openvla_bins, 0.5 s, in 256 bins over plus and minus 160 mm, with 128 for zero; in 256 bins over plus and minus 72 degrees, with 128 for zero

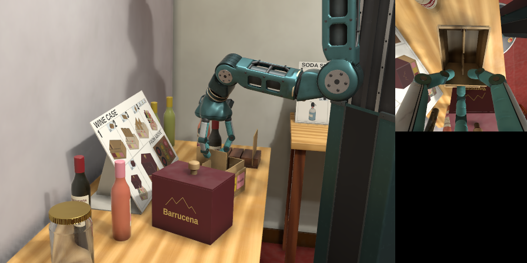R 38 53 1234, -5 97 24, 48 23 -84, 29, tips 0 -24 153, 21 12 153, -17 10 153. Base. Camera 537, 2 -96 -28

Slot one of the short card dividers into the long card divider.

130 101 118 129 129 127 40 128 129 129 127 128 129 128 128 128 128 128 128
